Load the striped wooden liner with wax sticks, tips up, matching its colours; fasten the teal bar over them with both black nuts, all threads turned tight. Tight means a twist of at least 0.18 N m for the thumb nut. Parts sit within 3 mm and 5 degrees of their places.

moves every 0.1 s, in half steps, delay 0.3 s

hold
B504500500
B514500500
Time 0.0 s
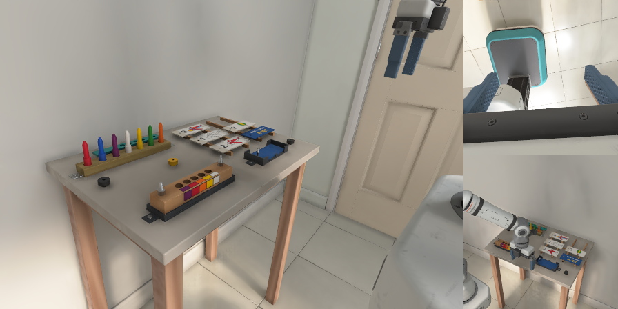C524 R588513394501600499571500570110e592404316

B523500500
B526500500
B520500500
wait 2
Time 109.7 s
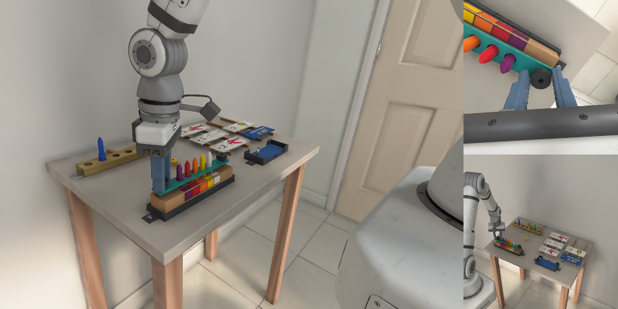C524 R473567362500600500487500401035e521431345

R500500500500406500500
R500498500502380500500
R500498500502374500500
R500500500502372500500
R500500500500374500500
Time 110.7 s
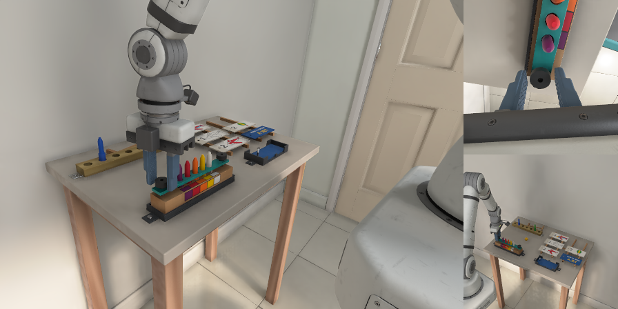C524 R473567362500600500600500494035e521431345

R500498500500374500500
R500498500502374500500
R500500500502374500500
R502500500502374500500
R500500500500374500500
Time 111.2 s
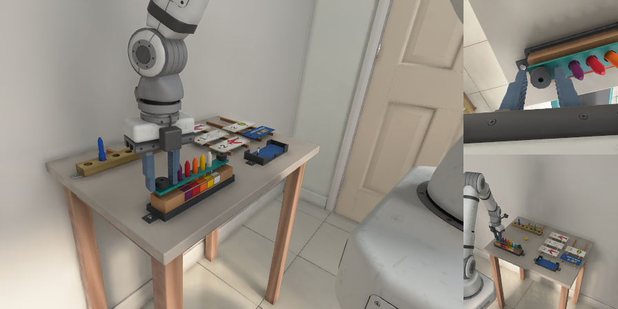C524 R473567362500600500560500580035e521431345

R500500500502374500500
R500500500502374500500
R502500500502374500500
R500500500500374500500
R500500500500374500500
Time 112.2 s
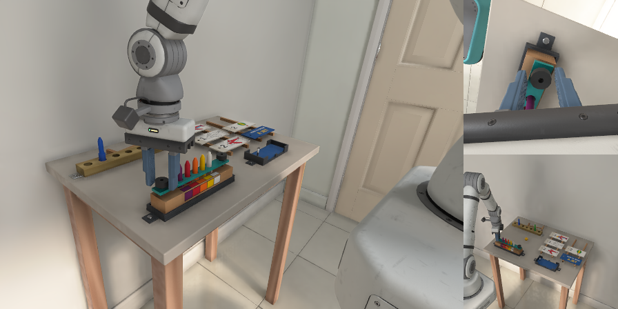C524 R473567362500600500400500501035e521431345

R500500498502410500500
R502498500500446500500
R500500500500478500500
R500500500
hold
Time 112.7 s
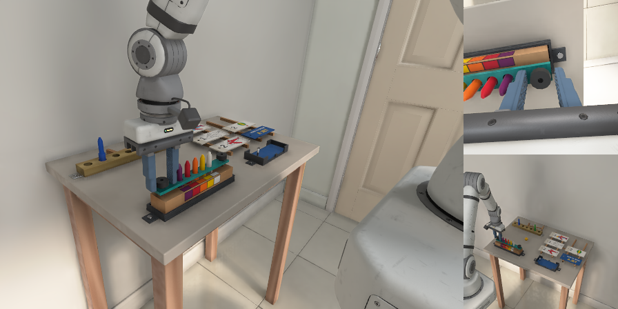C524 R473567362500600500440500420030e521431345

R500500500500500500500
hold
hold
hold
hold
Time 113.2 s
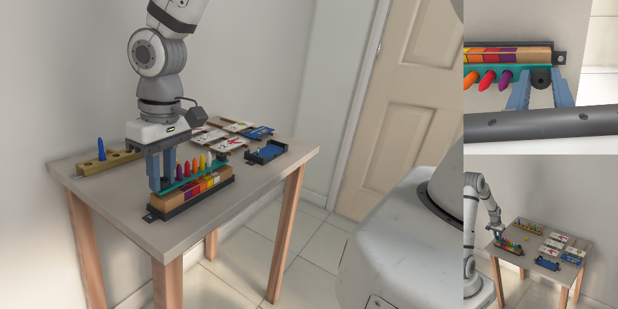C524 R473567362500600500445500417025e521431345

hold
R500502500
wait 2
R500502500500550500500
R500502500500600500500
R500502500498626500500
R500502500498628500500
R500502500498630500500
R500502500498630500500
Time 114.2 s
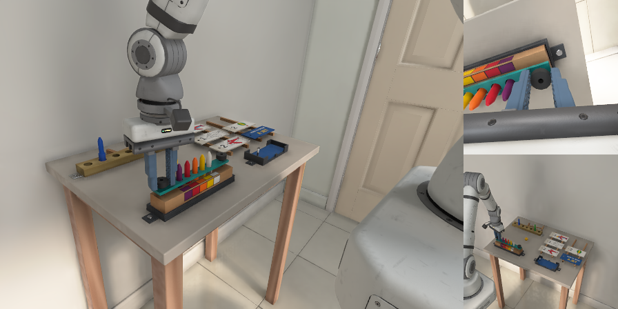C524 R473567362500600500410500457025e521431345

R502502500498630500500
R502502500498630500500
R502502500498630500500
R502502500498630500500
R502502500498630500500
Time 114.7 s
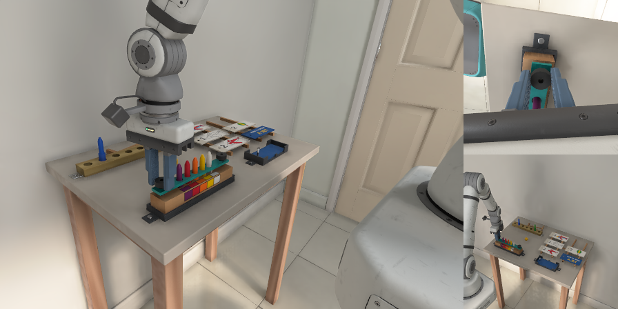C524 R473567362500600500422500562025e521431345

R502502500498628500500
R502502500498628500500
R502502500498630498500
R502502498496630501500
R502502498496628501500
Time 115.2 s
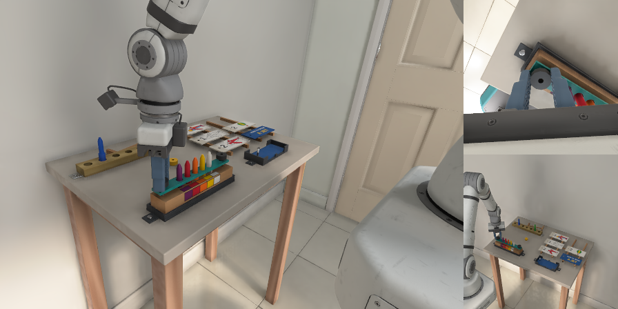C524 R472567362499600501522499598025e521431345

R502502498496628501500
R502502498496630501500
R502502498498630500500
R502502498498628500500
R502502498498628502500
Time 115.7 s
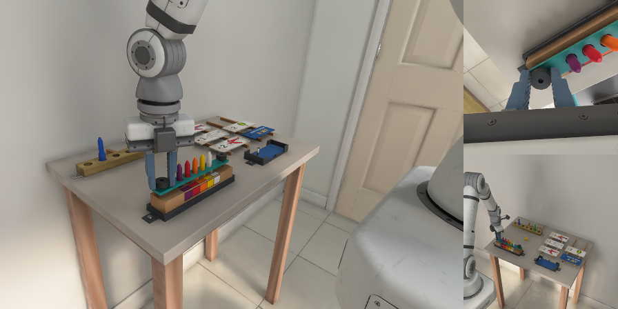C524 R473567363500600500597500523025e521431345

R500502498498630502500
R500502498498630500500
R500502498498628500500
R500502498498628502500
R500502498498622502510
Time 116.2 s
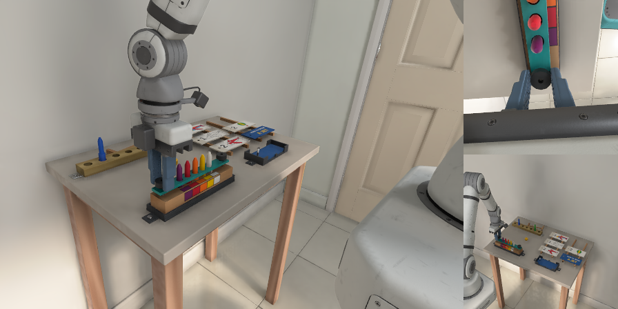C524 R473567363501600500554500416025e521431345

R500502498498580500500
hold
R500500500500506500500
R500500502500492500500
R500500500500452500500
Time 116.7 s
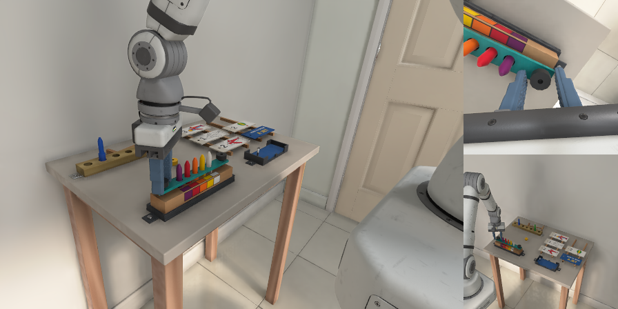C524 R473568362500600500488500401035e521432345

R500500500500408500500
R500498500502384500500
R500498500502380502500
R500500500500378500500
R500500500500378500500
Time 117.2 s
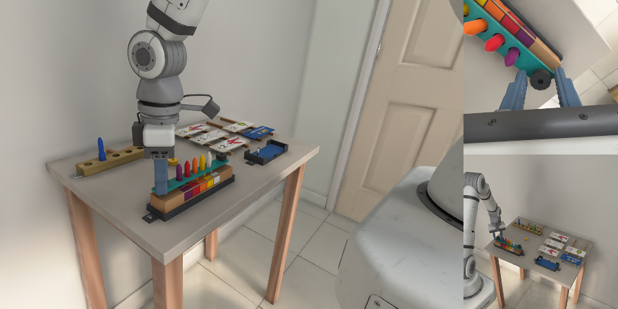C524 R473568362500600500539500408035e521432345

R500500500502378500500
R500500500502378500500
R500500500502378500500
R500500500500378500500
R500498500500378500500
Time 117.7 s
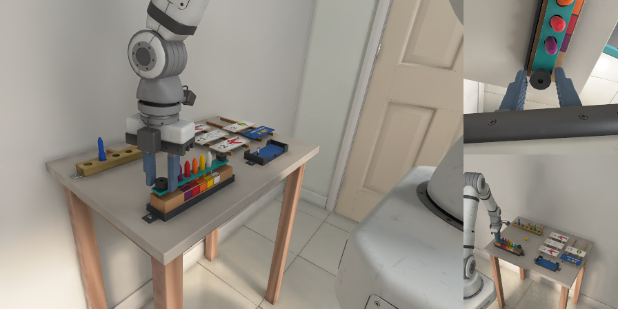C524 R473568362500600500599500489035e521432345

R500498500502378500500
R500500500502378500500
R502500500502378500500
R500500500500378500500
R500500500500384500485
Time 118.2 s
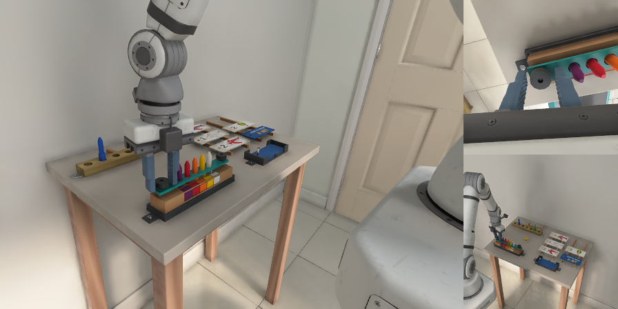C524 R473568362500600500558500582035e521432345

R500500500502414500500
R500500500502448500500
R500498500500478500500
hold
hold
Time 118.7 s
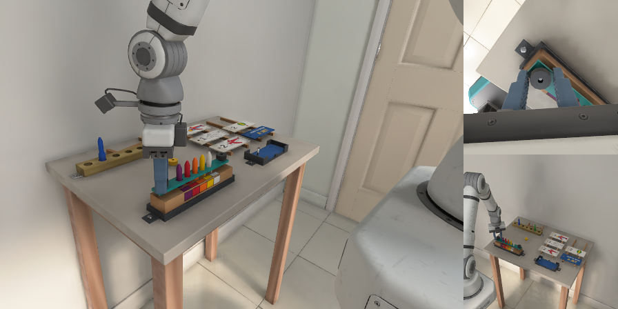C524 R473568362500600500478500598025e521432345

R500500500500500500500
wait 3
R500498498500544500504
R500498498498588500500
R500498498498612500500
R500498500498612500500
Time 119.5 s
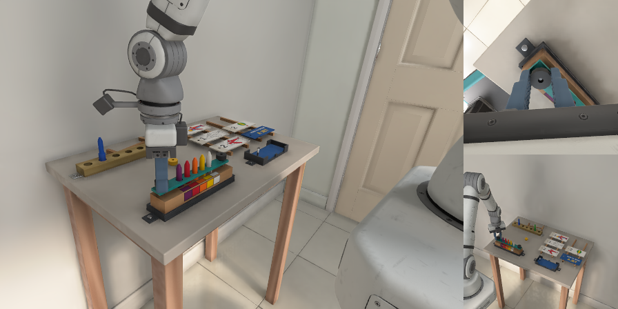C524 R473568362500600500477500597025e521432345

R500498500498614500500
R500498500498614500500
R500498500498614500500
R500498500498614502500
R500498500498614502500
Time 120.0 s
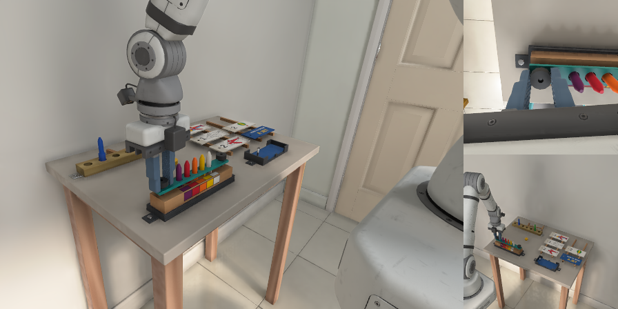C524 R473568362500600501574499567024e521432345

R500498500498612502500
R500500500498598500500
R500500500498584500500
R500498500498570500500
R502498500500562502500
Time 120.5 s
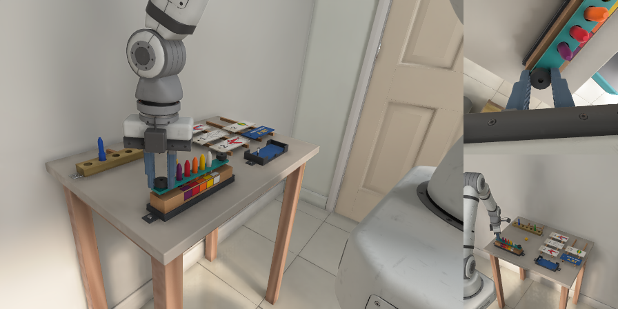C524 R472568362500600501599500486024e521432345

R502498500500554502500
R500498498500548500500
R500498500498540500500
R500498500498534500500
R502498498500528500500
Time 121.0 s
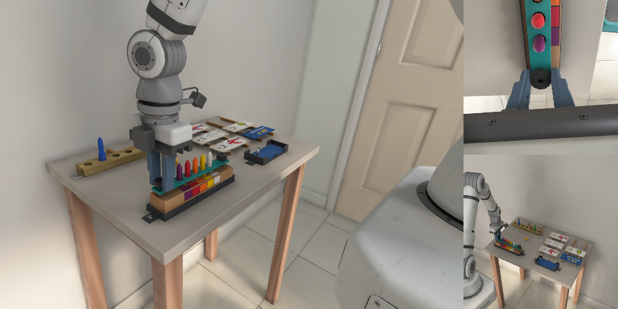C524 R473568362500600501576500435024e521432345

R502498500500522500500
R502498500500514500500
hold
hold
R502498498500502500511
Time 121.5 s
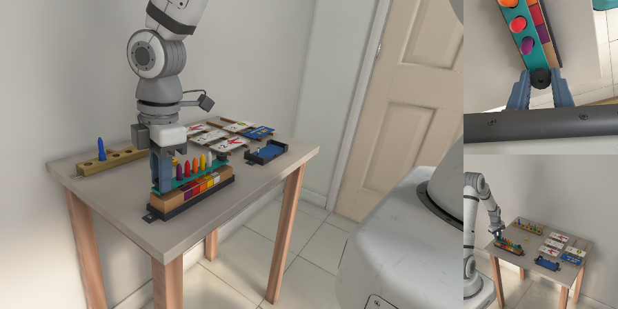C524 R472568362500600500558500419024e521431345

hold
hold
R500498500
hold
R500488500
